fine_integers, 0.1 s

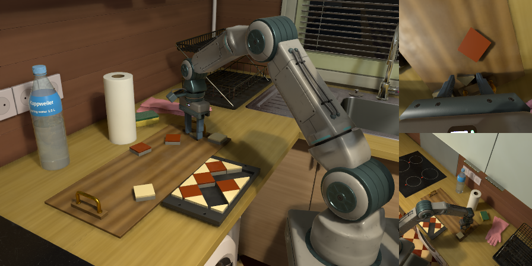R 465 -437 32, 0 0 -100, 71 -70 -1, 51. Base. Camera 320 667 559, 10 -90 -43, -99 -12 2
46473,-43744,3176,-28930,-12111,17,5111,0,0,0

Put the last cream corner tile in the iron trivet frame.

46464,-43755,3162,-28932,-12111,17,3264,18,0,-3
